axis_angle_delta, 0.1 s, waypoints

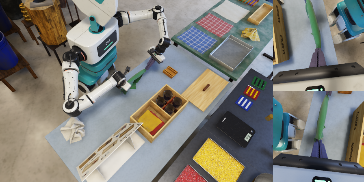R 337 -98 143, -12 37 -92, 97 -14 -19, 2. L 389 144 143, -27 -28 -92, -94 28 19, 2. Base. Camera 758 -686 1211, -26 48 -84, 85 53 4

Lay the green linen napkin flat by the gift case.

right position: 2.0 -0.5 -2.4; rotation: 1.00 -0.07 -0.04 0.4; gripper: 0.0
left position: 2.2 -0.5 -2.3; rotation: -0.82 -0.33 0.47 0.2; gripper: 0.1
base: 0.0 0.0 0.0
